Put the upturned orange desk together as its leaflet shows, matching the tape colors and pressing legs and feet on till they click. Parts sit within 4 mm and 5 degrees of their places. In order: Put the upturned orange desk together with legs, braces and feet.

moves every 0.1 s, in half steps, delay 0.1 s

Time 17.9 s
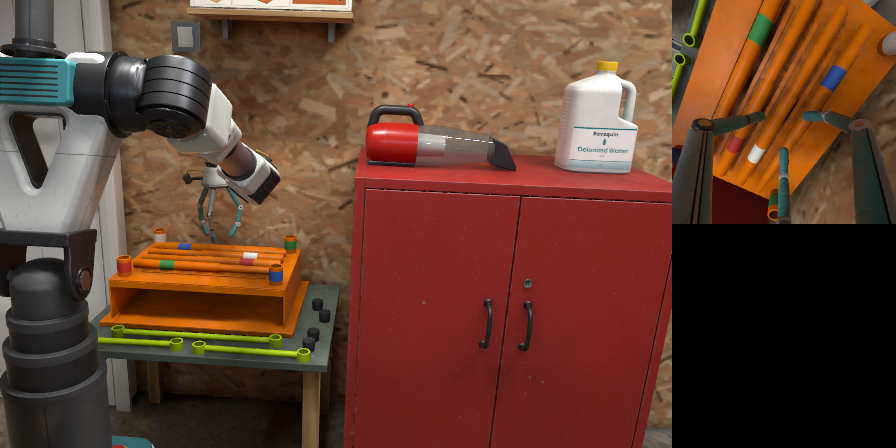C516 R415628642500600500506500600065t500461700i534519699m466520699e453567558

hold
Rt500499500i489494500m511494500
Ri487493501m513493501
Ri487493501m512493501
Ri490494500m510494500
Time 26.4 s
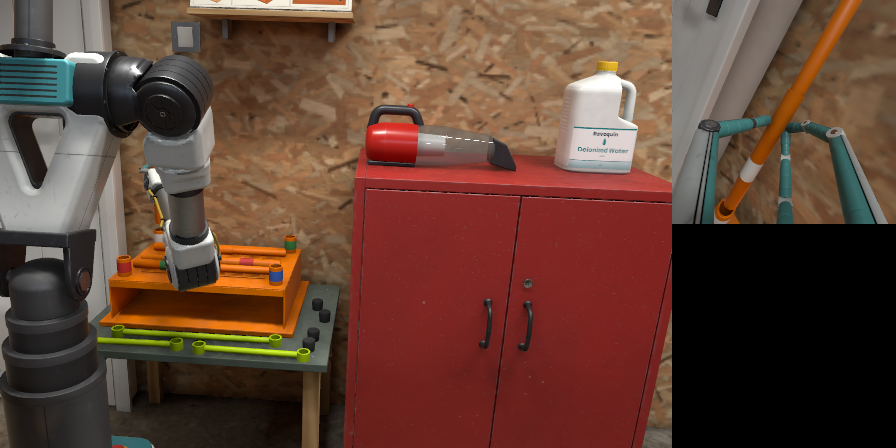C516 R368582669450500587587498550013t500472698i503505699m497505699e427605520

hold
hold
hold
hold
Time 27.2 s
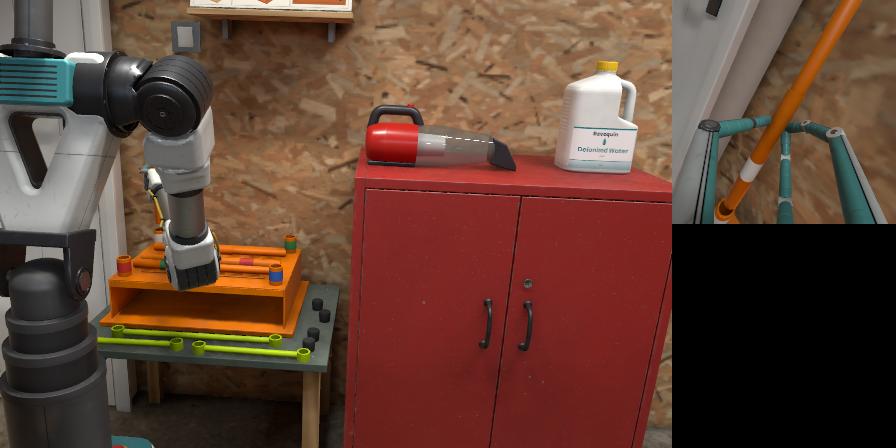C516 R368582669451500587587498549013t500472698i503505699m497505699e427605520

R498508499
R500512500501500504500
R500512500
R500512500501500504500
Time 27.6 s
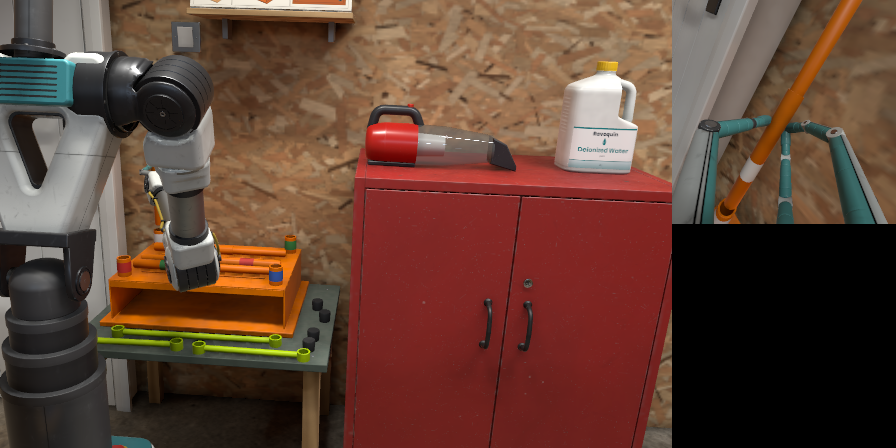C516 R368584669451499587587500549014t500472698i503505699m497505699e427605520

R498514499
R498514499
R499512497
R499512497
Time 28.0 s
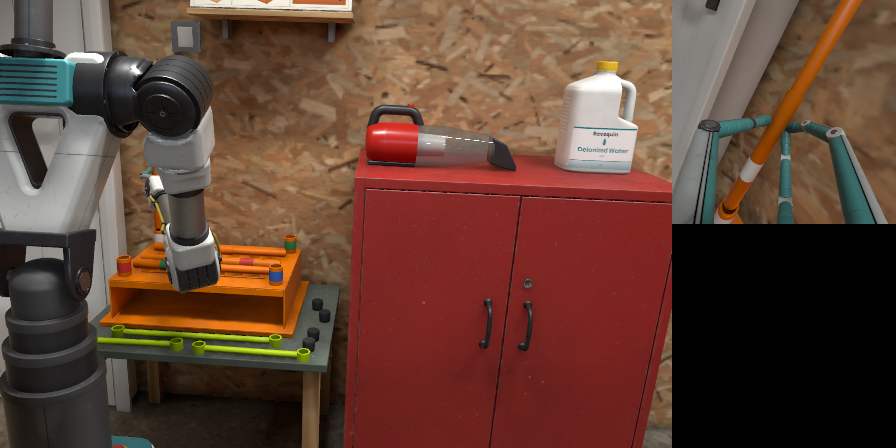C516 R368586669451498587587501549014t500472698i503505699m497505699e427605519

R499512497
R499514497
R499512497
R499512497
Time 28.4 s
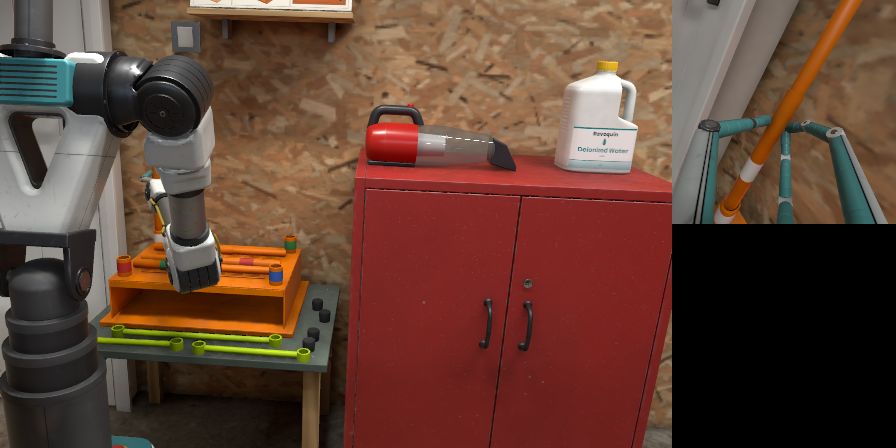C516 R368589669451498587587501549014t500472698i503505699m497505699e428606519

R496512499
R496512499
R498512499
R499512497
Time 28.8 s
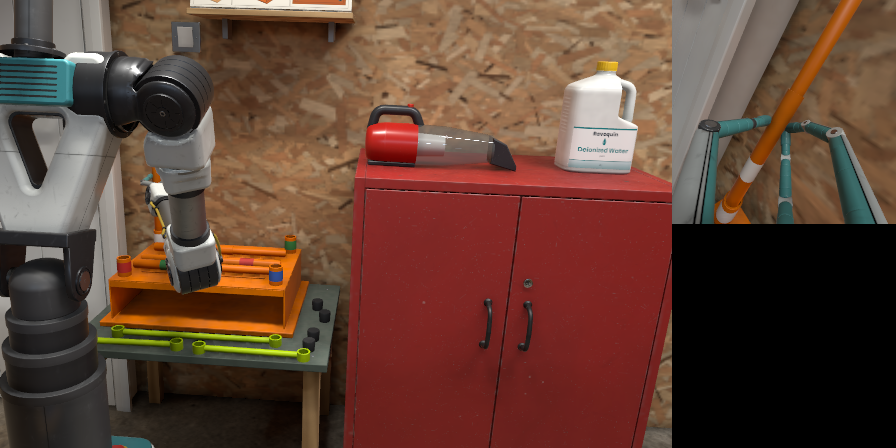C516 R368591669451498587587501549014t500472698i503505699m497505699e428606519

R499512497
R499512497
R499512497
R499512497
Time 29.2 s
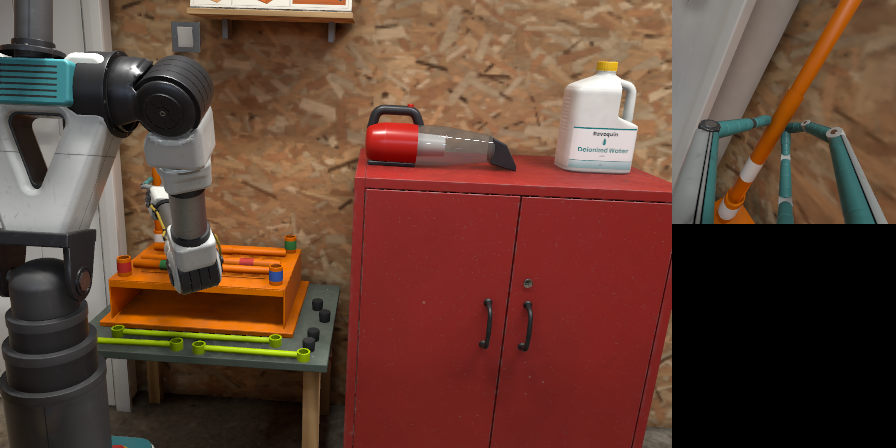C516 R368594669451498587587501549014t500472698i503505699m497505699e428606518

R499512497
R498512499
R498512499
R498512499
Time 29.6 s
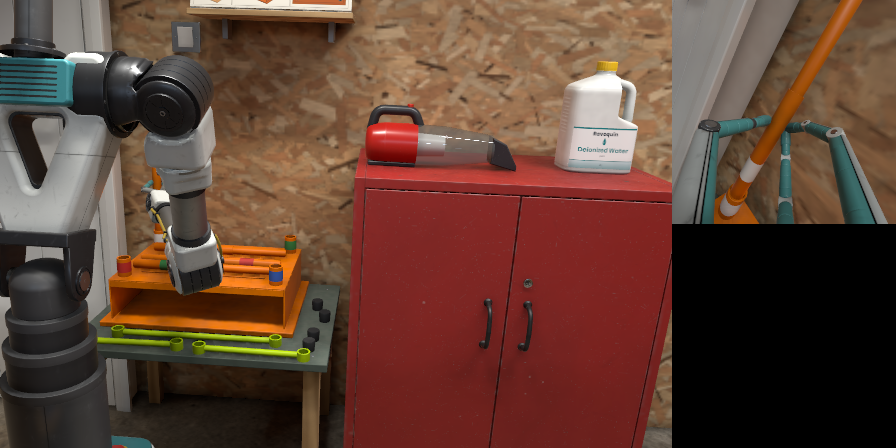C516 R368596669451498587587501549014t500472698i503505699m497505699e429606518

R499512497
R497512497
R497512497
R497512497
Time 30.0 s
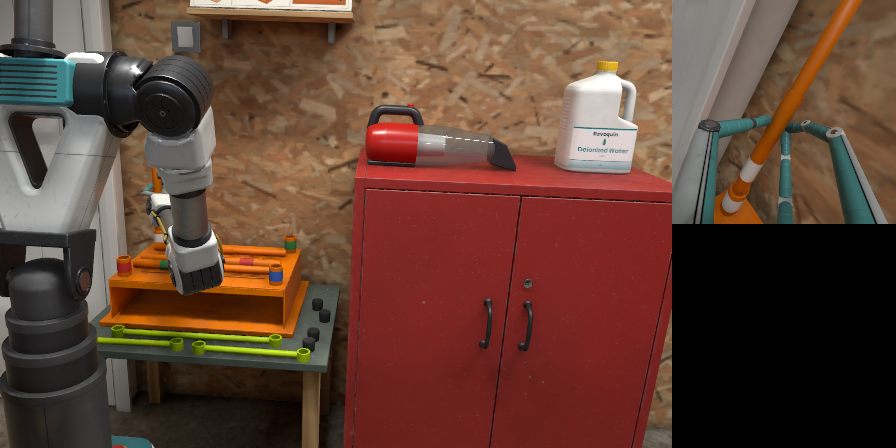C516 R368599669451498587587501549014t500472698i503505699m497505699e429606518

R499512497
R499512497
R498516499
R498520499
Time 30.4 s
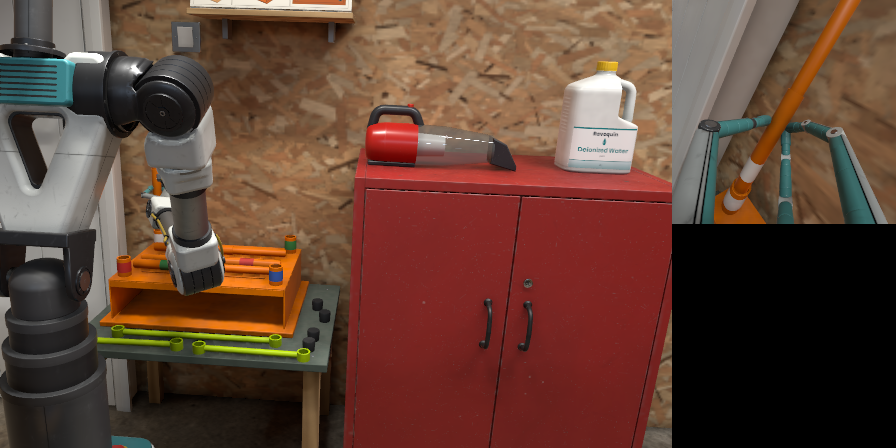C516 R368600669451498587587501549014t500472698i504505699m497505699e430606518

R500524500
R501528498
R501532498
R501536498
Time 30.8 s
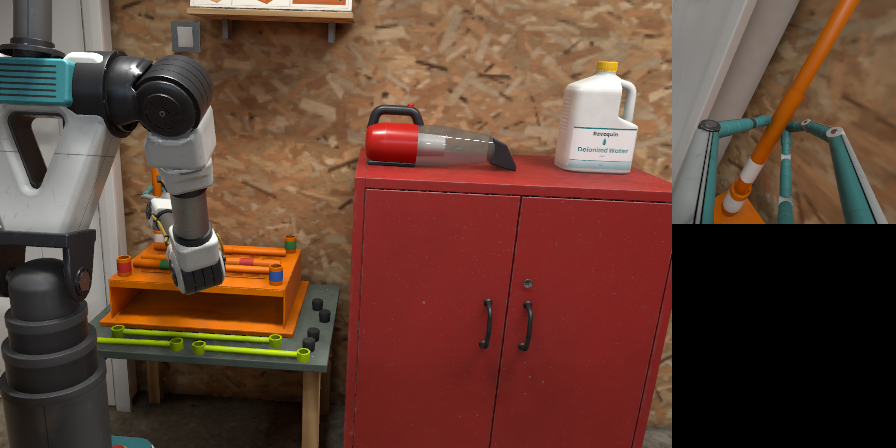C516 R368601669451496587587501549014t500472698i505505699m498505698e430606519

R501540498
R499542497i459474473m537474474
R498498499499500497500
R498496499497500497500
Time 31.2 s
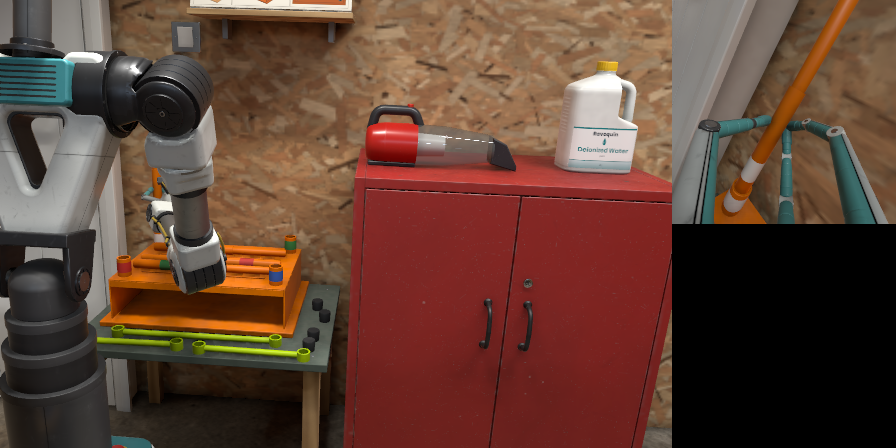C516 R368602669451495587587502549014t500472698i507505700m500505698e430606519

hold
hold
hold
hold
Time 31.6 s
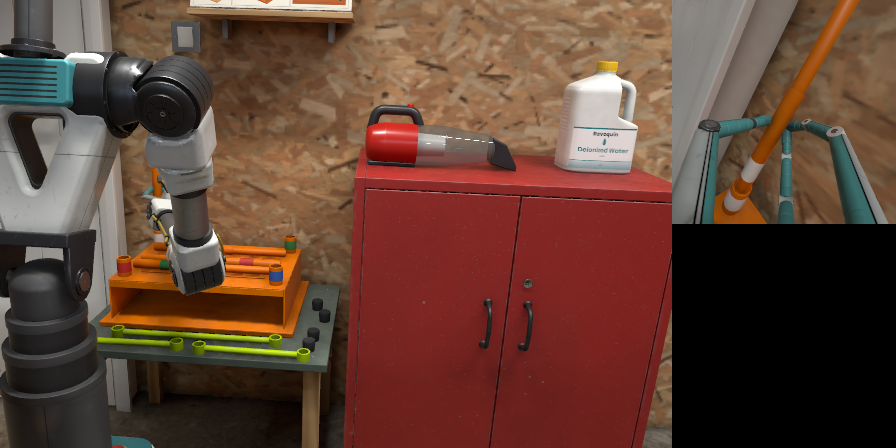C516 R368601669451497587587502550014t500472698i506505699m499505698e430606519

R497496497499500497500
R497494497
R497492497
R497490497
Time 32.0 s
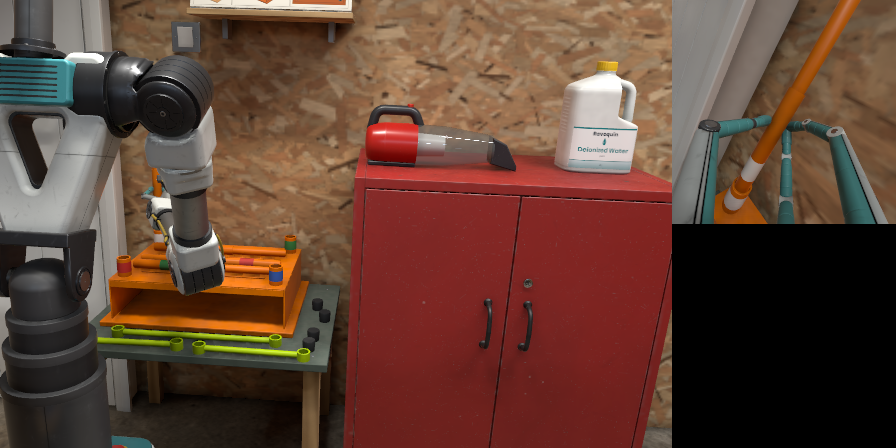C516 R368601669451498587587501550014t500472698i506505699m499505698e430606518

R497490497501500498500
hold
hold
hold
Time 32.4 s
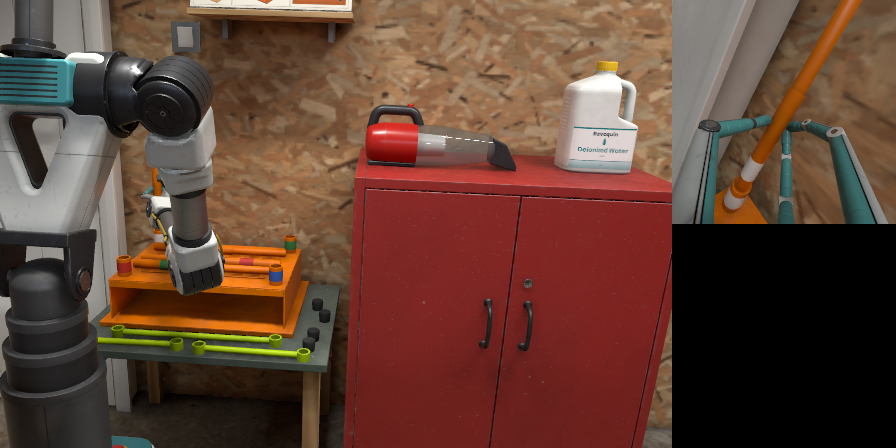C516 R368601669451499587587500549014t500473698i505505699m499505698e429606518

R499494497t500485500i510503500m486503501
hold
R497494497t500484501
Ri513504502m487504502
Rt500503500i512503502m489503501
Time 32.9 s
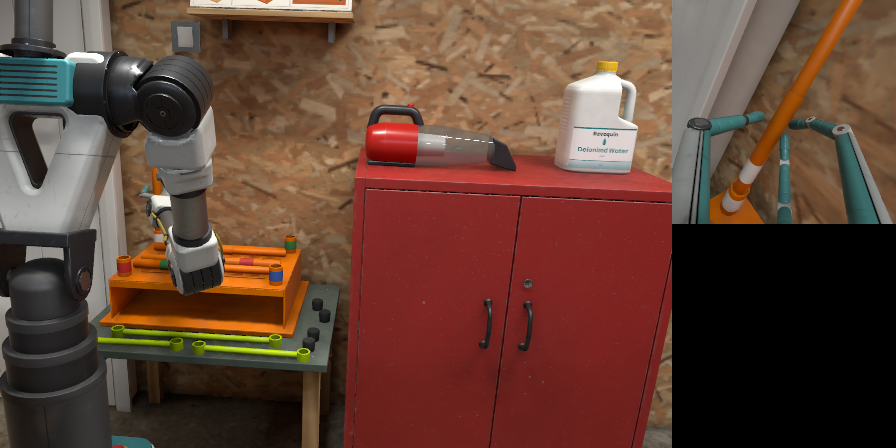C516 R368600669451498587587500550036t500458698i513508699m487508699e429606518

Rt500507500i505501501m495501501
Rt500505500i497499500m503499500
Rt500500501i493498499m507498499
hold
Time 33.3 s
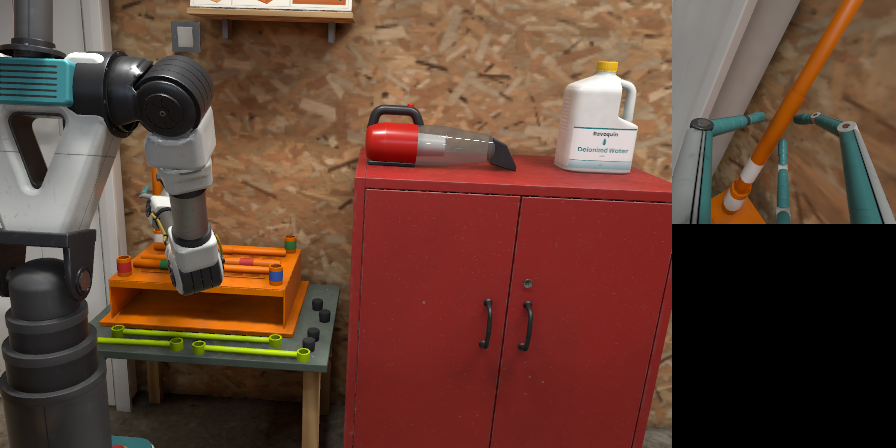C516 R368600669450498587587500550043t500462699i521510701m479510700e429606518

Ri497499499
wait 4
R500500500
hold
hold
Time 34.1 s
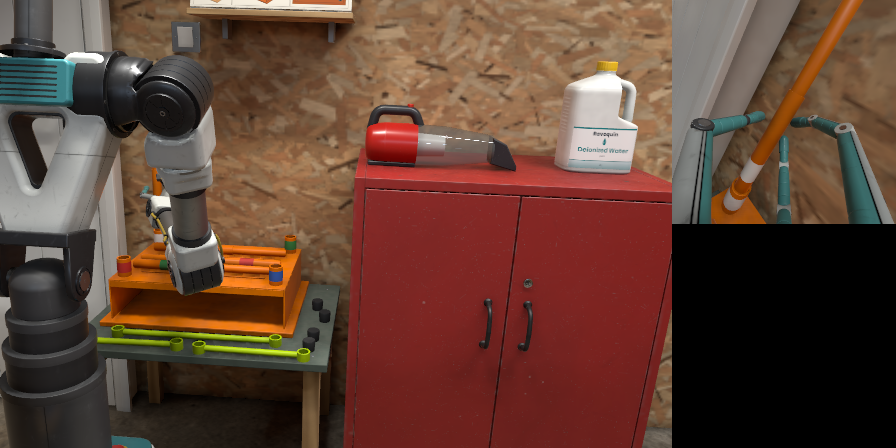C516 R368600669451498587587500549038t500460700i516509699m484509699e429606518

R499498497
hold
Rt500499500
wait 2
R504498489
R511498478
R524498466499498497500
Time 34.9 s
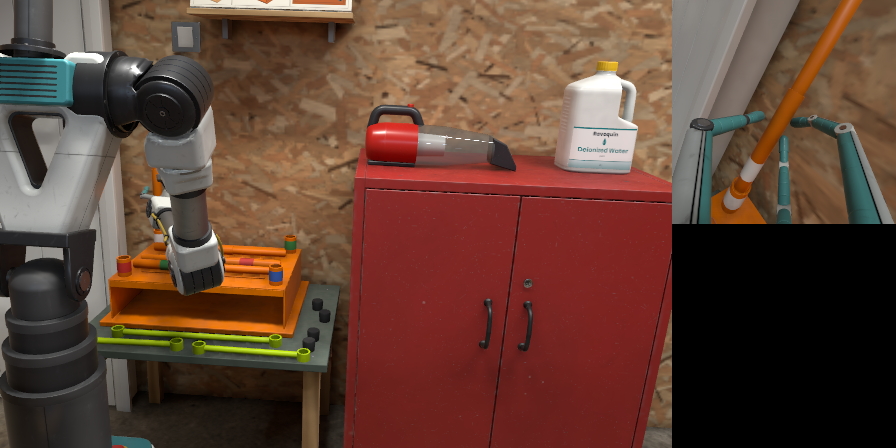C516 R368601669450498587587500550038t500460699i516509699m484509699e430606518

R535498455499496496500
R547502450495492490500
R554502450492486485500
R561504454486480477500
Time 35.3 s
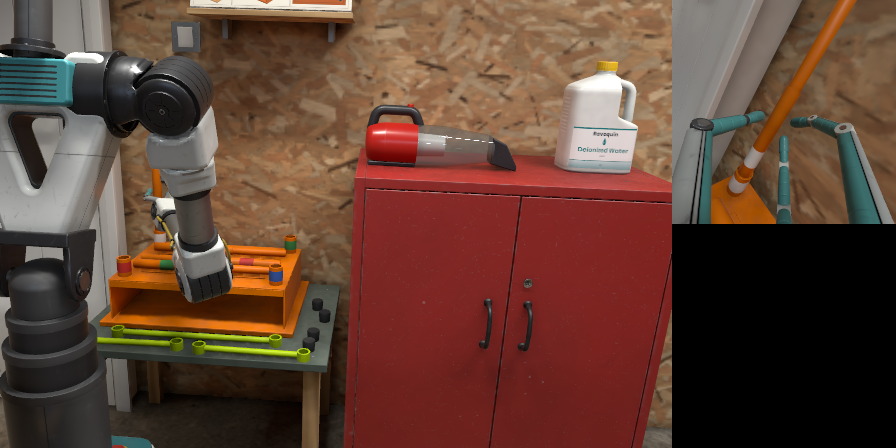C516 R373601663449500586586499551038t500460699i516509699m484509699e436608513

R565506456482474471500
R566508458479472466500
R565508460480470464500e687406545
R560508463478472464500e671392550
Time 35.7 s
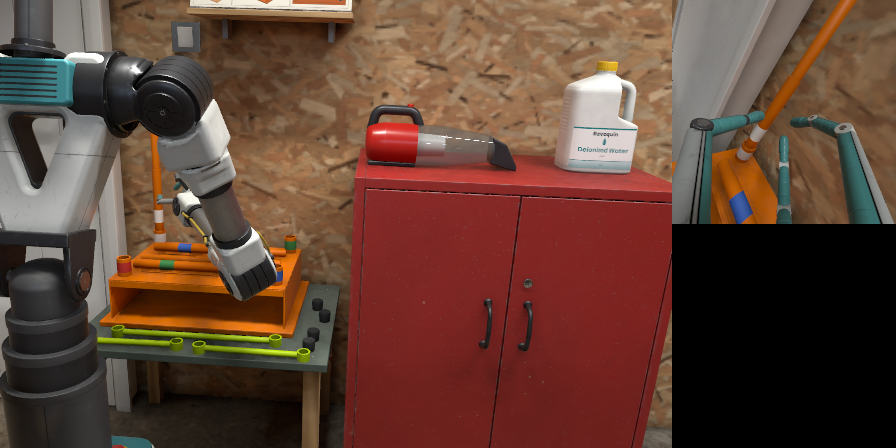C516 R382603656441514579579492561038t500460699i516509699m484509699e460604514

R557506466478472464500e649384552
R552506468476474463500
R547504471477474461500
R541502471475476460500
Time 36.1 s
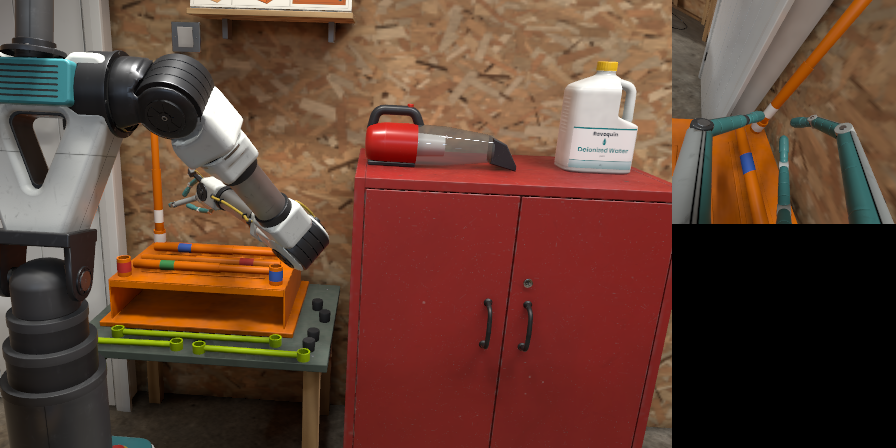C516 R391606650435534568568485572038t500460699i516509699m484509699e483589521

R536500474475478459500
R533498475475478459500
R531498476477478459500
R530498478477478459500
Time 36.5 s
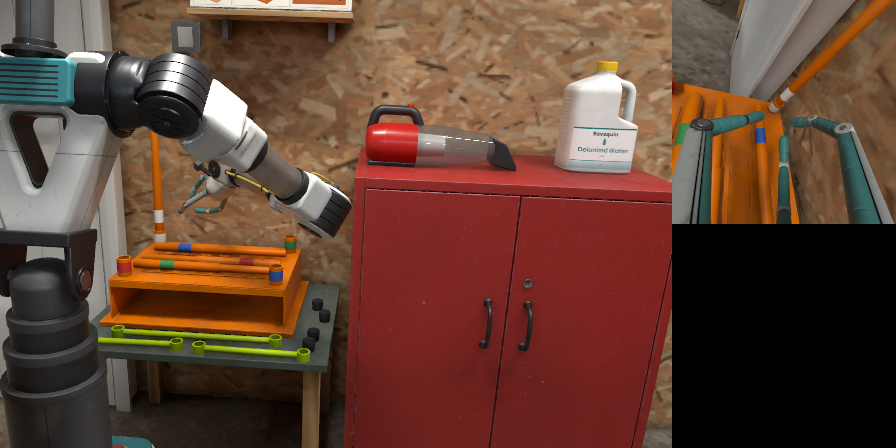C516 R397608645437556554555482582038t500460699i516509699m484509699e492575529

R528500478475478459500
R528498479475480459500
R528500479475480459500
R528502479477480459500
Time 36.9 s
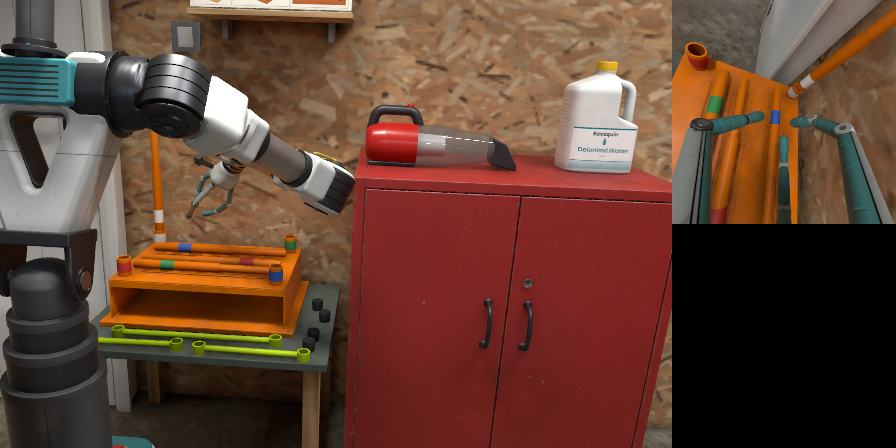C516 R403610641446574540541482589038t500460699i516509699m484509699e494565537

R526504479477480459500
R526508479477480459500
R524512478475480459500
R523520480476482457500
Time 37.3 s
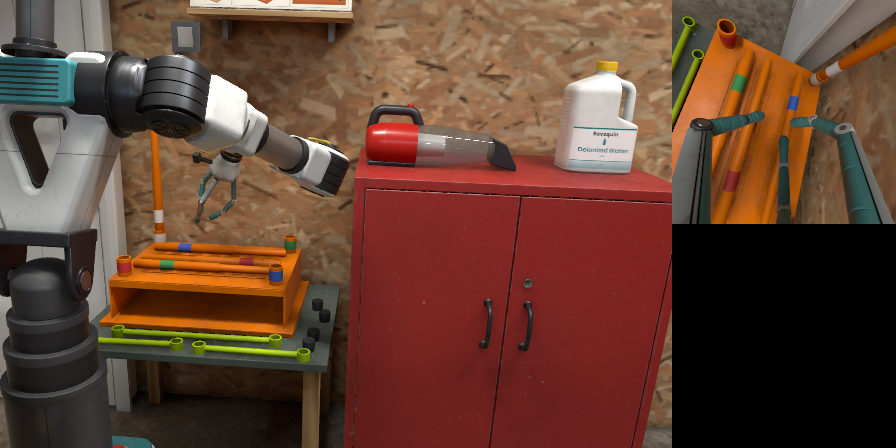C516 R408612637460588525527486595038t500460699i516509699m484509699e490558544

R521526479478482457500e452466552
R519532481478482457500e448470551
R516536482480484458500
R516538484481486460500
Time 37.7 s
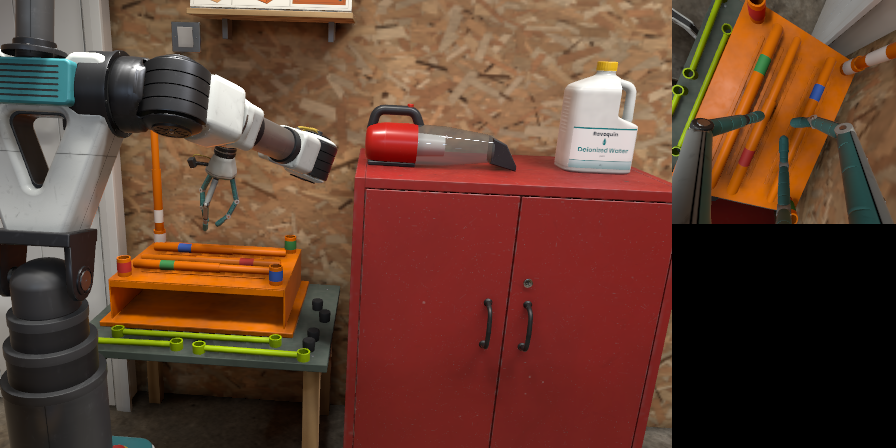C516 R413617633480597510515493599038t500460699i516509699m484509699e483552552

R512538487485488468500
R509540490490492478500
R504540495
R501530496
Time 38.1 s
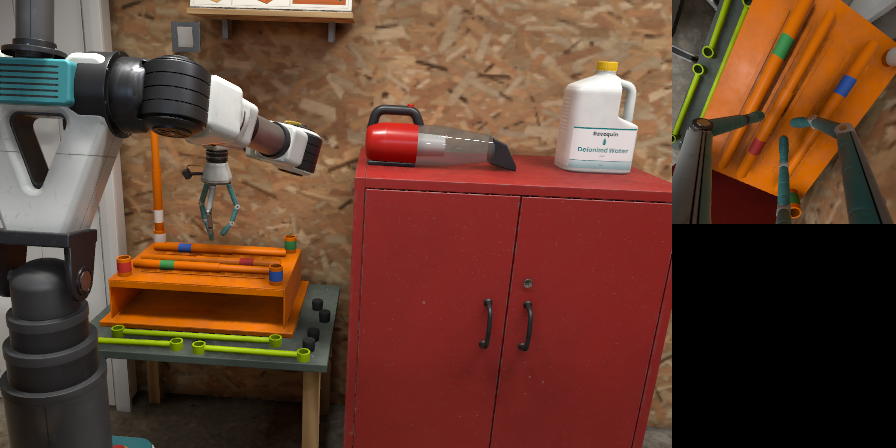C516 R417623631497600501507500600038t500460699i516509699m484509699e476551557

hold
R499504497
hold
hold
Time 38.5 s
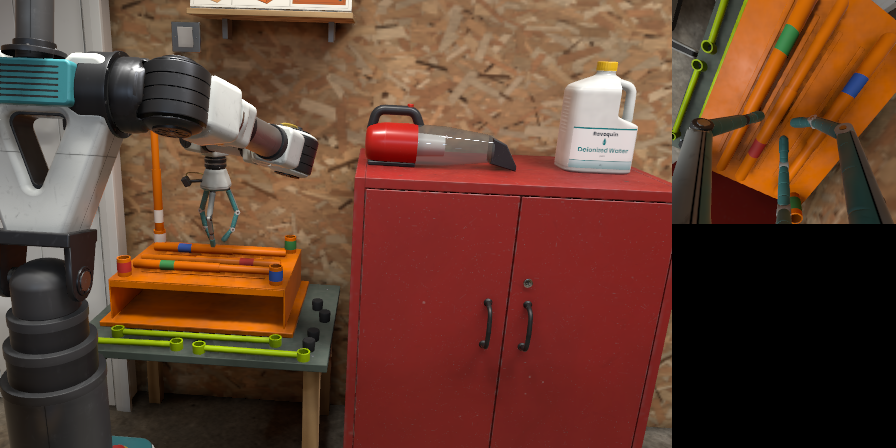C516 R417627630500600500507500600038t500460699i516509699m484509699e474552558

hold
hold
R499512497
R499528497
R499548497
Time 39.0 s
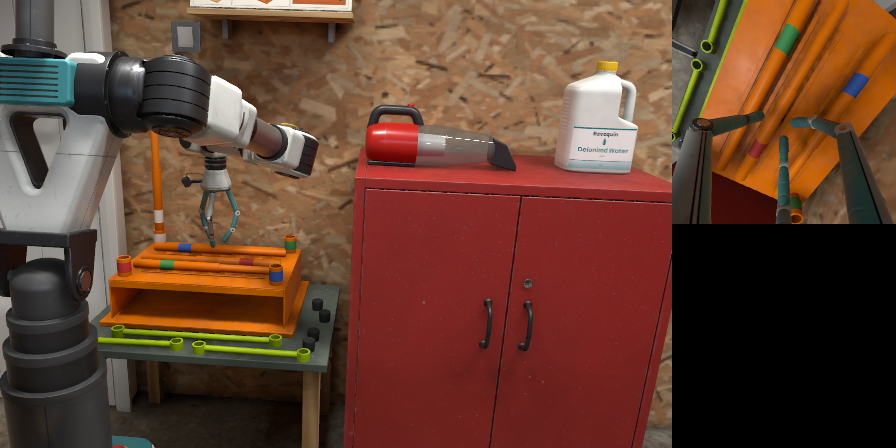C516 R417628630499600500507500600038t500460699i516509699m484509699e475553557

R499558497501500498500
R499556497
R499548497
R499536497
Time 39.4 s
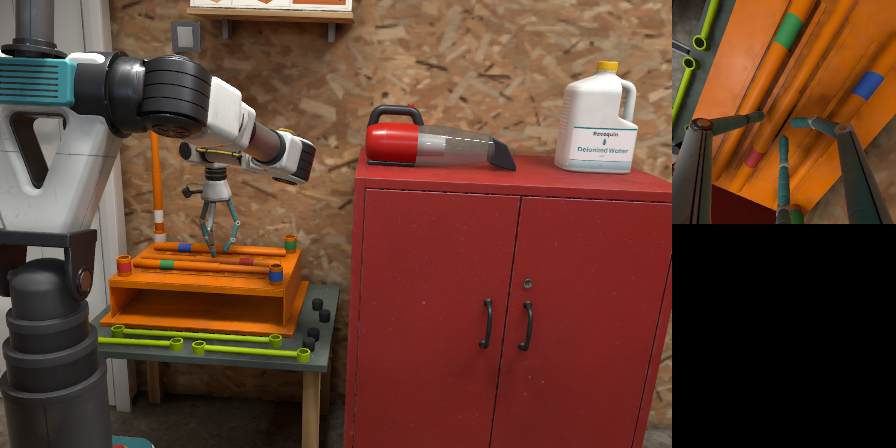C516 R418636630500600500507500600038t500460699i516509699m484509699e473556557

R499524497
R498512499
R498506499
hold
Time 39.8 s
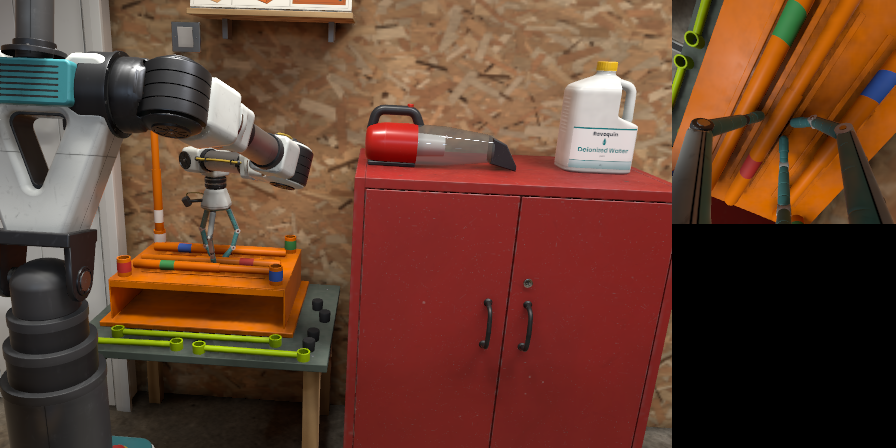C516 R418641630500600500507500600038t500460699i516509699m484509699e472558556

hold
hold
hold
Rt500512501i490494500m510494500
Rt500519497
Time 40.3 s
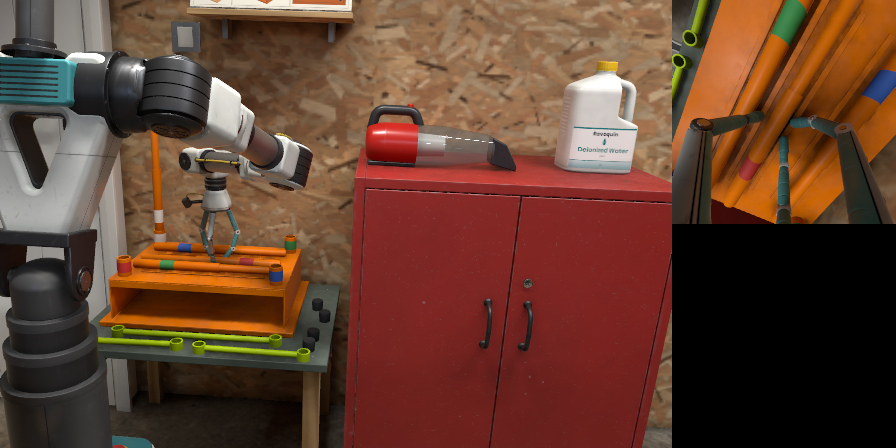C516 R417642630500600500507500600038t500460699i516509699m484509699e472559556

Rt500522495i492496500
Rt500522495i495497500m504497500
Rt500522494i493493498m507493498
Rt500522493i491487496m510487496
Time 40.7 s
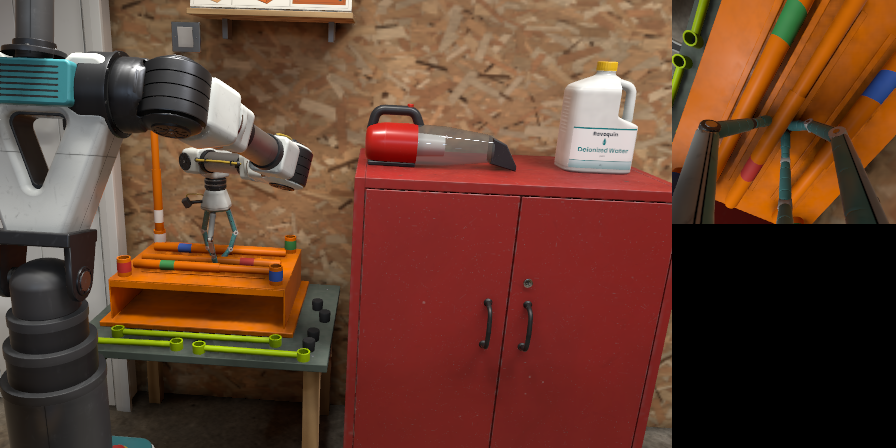C516 R417642630500600500507500600021t500474698i508509701m491509701e472559556

Rt500522493i489479493m512480493
Ri489476492m511476492
hold
hold
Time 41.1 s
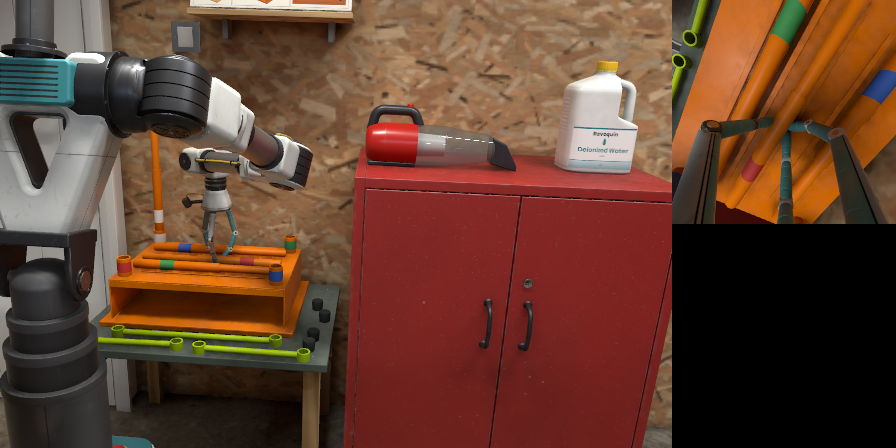C516 R418642630500600500507500600019t500476698i507509701m492509701e472559556

hold
Rt500498501i496494497m505495497
Rt500511498i480485490m520486490
Rt500526492i466478480m535478480
